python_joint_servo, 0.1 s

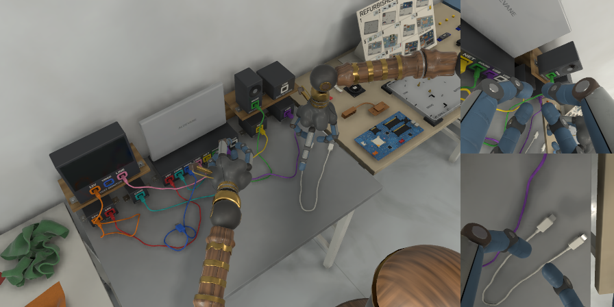R joints 40 77 -99 95 -103 82 22, 697 -167 74, -1 1 -100, -82 -57 0, 28, tips 0 -24 163, 145 0 158, 0 23 163, -146 0 158. L joints 76 52 -103 118 31 -23 -142, 747 141 199, 78 -58 -25, 38 11 92, 25, tips 0 23 179, 22 0 179, 0 -22 179, -22 1 179. Torso joints 352. Base. Camera 87 530 1184, 52 -30 -80, -56 -83 -5
right.servo_j([0.702, 1.346, -1.727, 1.656, -1.793, 1.431, 0.382])
right.gripper.move(0.028)
right.move_thumb(0.000, -0.024, 0.163)
right.move_index(0.145, 0.000, 0.158)
right.move_middle(0.000, 0.023, 0.163)
right.move_ring(-0.146, 0.000, 0.158)
left.servo_j([1.323, 0.909, -1.806, 2.058, 0.545, -0.399, -2.477])
left.gripper.move(0.025)
left.move_thumb(0.000, 0.023, 0.179)
left.move_index(0.022, 0.000, 0.179)
left.move_middle(0.000, -0.022, 0.179)
left.move_ring(-0.022, 0.001, 0.179)
torso.move(0.352)
base.move(0.000, 0.000, 0.000)

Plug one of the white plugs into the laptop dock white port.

right.servo_j([0.696, 1.350, -1.732, 1.631, -1.809, 1.421, 0.371])
right.move_index(0.147, 0.000, 0.158)
right.move_middle(0.000, 0.024, 0.163)
left.move_index(0.023, 0.000, 0.179)
left.move_ring(-0.022, 0.000, 0.179)
